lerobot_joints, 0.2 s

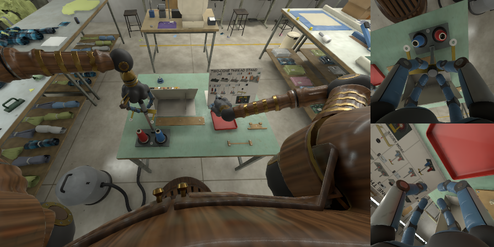R joints 64 87 -134 125 -1 -67 10, 659 -379 138, 76 -19 -62, 8 98 -20, 45, tips 0 -32 179, 32 0 179, 0 32 179, -32 0 179. L joints 43 100 -100 118 95 -76 4, 584 133 304, -1 0 -100, -34 94 1, 38, tips 0 29 179, 28 0 178, 0 -29 178, -28 0 179. Torso joints 412. Base. Head -11 58. Camera 104 -15 861, 51 -10 -85, -20 -98 0
{"right_j1.pos": 64.5, "right_j2.pos": 87.0, "right_j3.pos": -134.4, "right_j4.pos": 124.9, "right_j5.pos": -0.6, "right_j6.pos": -67.3, "right_j7.pos": 10.1, "right_grip.pos": 23, "right_thumb_x.pos": 0.0, "right_thumb_y.pos": -31.9, "right_thumb_z.pos": 179.4, "right_index_x.pos": 32.2, "right_index_y.pos": 0.0, "right_index_z.pos": 178.9, "right_middle_x.pos": 0.2, "right_middle_y.pos": 32.3, "right_middle_z.pos": 179.1, "right_ring_x.pos": -32.2, "right_ring_y.pos": 0.4, "right_ring_z.pos": 179.2, "left_j1.pos": 42.5, "left_j2.pos": 100.5, "left_j3.pos": -100.1, "left_j4.pos": 118.5, "left_j5.pos": 94.6, "left_j6.pos": -76.4, "left_j7.pos": 4.2, "left_grip.pos": 19, "left_thumb_x.pos": 0.0, "left_thumb_y.pos": 28.6, "left_thumb_z.pos": 178.7, "left_index_x.pos": 27.8, "left_index_y.pos": 0.1, "left_index_z.pos": 178.4, "left_middle_x.pos": -0.1, "left_middle_y.pos": -28.7, "left_middle_z.pos": 178.4, "left_ring_x.pos": -28.1, "left_ring_y.pos": 0.4, "left_ring_z.pos": 178.9, "t1.pos": 412.3, "forward.pos": 0.0, "left.pos": 0.0, "turn_left.pos": 0.0, "pan.pos": -11.4, "tilt.pos": 58.5}

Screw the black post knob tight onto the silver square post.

{"right_j1.pos": 64.5, "right_j2.pos": 87.1, "right_j3.pos": -134.4, "right_j4.pos": 125.1, "right_j5.pos": -0.5, "right_j6.pos": -67.3, "right_j7.pos": 10.1, "right_grip.pos": 23, "right_thumb_x.pos": 0.0, "right_thumb_y.pos": -32.0, "right_thumb_z.pos": 178.7, "right_index_x.pos": 32.3, "right_index_y.pos": 0.0, "right_index_z.pos": 179.1, "right_middle_x.pos": 0.2, "right_middle_y.pos": 32.6, "right_middle_z.pos": 179.3, "right_ring_x.pos": -31.8, "right_ring_y.pos": 0.4, "right_ring_z.pos": 178.6, "left_j1.pos": 42.4, "left_j2.pos": 101.5, "left_j3.pos": -100.6, "left_j4.pos": 118.3, "left_j5.pos": 95.5, "left_j6.pos": -75.5, "left_j7.pos": 26.4, "left_grip.pos": 19, "left_thumb_x.pos": 0.0, "left_thumb_y.pos": 27.8, "left_thumb_z.pos": 178.9, "left_index_x.pos": 27.7, "left_index_y.pos": 0.0, "left_index_z.pos": 178.5, "left_middle_x.pos": -0.1, "left_middle_y.pos": -28.8, "left_middle_z.pos": 178.4, "left_ring_x.pos": -28.4, "left_ring_y.pos": 0.4, "left_ring_z.pos": 179.1, "t1.pos": 411.1, "forward.pos": -0.1, "left.pos": 0.0, "turn_left.pos": 0.0, "pan.pos": -11.5, "tilt.pos": 58.5}
